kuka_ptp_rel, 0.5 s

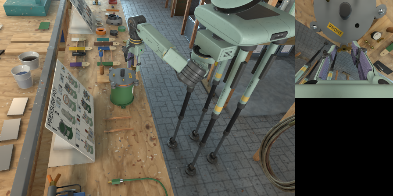R joints -44 114 66 115 57 100 -98, 578 -138 189, 0 0 -100, 33 -94 0, 44. Torso joints 596. Base. Camera 1034 755 879, -40 -62 -67, -88 46 10

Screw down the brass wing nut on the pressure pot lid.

PTP_REL {A1 -1.03, A2 2.07, A3 1.21, A4 0.00, A5 -1.35, A6 -2.25, A7 -54.26}
GRIP(10.7)
